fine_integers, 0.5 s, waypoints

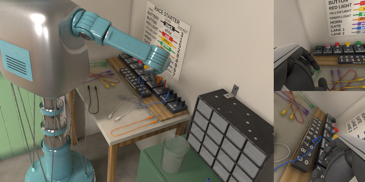R 409 -392 143, 3 -4 -100, 71 70 -1, 12, tips 17 28 106, 18 66 108, 6 44 74. L 382 113 297, -4 -50 -86, -100 8 -1, 12, tips 17 -28 107, 17 -66 108, 6 -44 74. Base. Camera -804 -879 994, 74 35 -58, 48 -87 9
40909,-39179,14321,11909,28623,-429,1244,1736,2762,10642,1753,6628,10787,640,4385,7397,38235,11284,29741,18347,-19978,5021,1176,1725,-2800,10667,1739,-6584,10755,645,-4368,7403,0,0,0

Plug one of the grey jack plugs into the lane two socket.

35281,-38926,4991,12929,31123,1702,1237,1736,2769,10641,1744,6678,10797,639,4308,7344,38221,11270,29737,18350,-19978,5015,1237,1728,-2792,10669,1694,-6638,10807,639,-4427,7438,-3,12,0
